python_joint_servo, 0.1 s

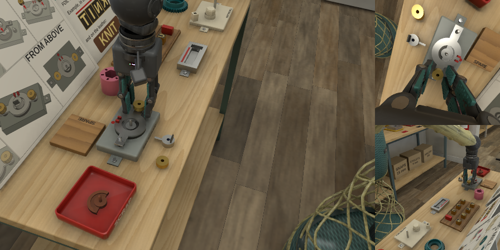R joints 130 33 33 99 -57 -59 -27, 775 -248 53, -1 -1 -100, 91 -41 0, 33. Torso joints 571. Camera 851 293 567, -22 -65 -73, -97 24 8
arm.servo_j([2.264, 0.574, 0.581, 1.723, -0.996, -1.022, -0.463])
arm.gripper.move(0.033)
torso.move(0.571)

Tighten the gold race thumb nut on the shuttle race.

arm.servo_j([2.228, 0.616, 0.651, 1.724, -1.056, -1.069, -0.899])
